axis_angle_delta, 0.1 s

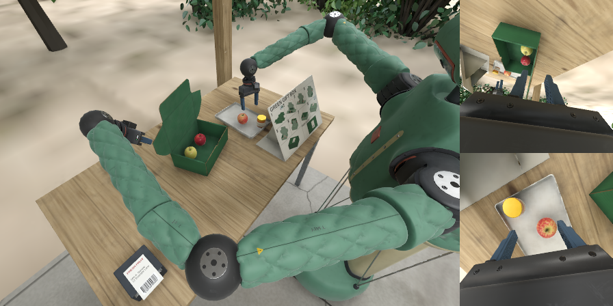R 703 -319 139, -13 13 -98, 57 82 3, 82. L 967 231 282, -4 -59 -81, 100 -2 -3, 35. Base. Camera 450 651 843, 24 -62 -74, -94 -35 -1

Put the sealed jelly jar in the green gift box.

right position: -4.2 -2.8 -1.1; rotation: 0.22 0.50 -0.84 8.4
left position: 0.0 0.0 0.0; rotation: -0.78 0.62 0.06 0.1
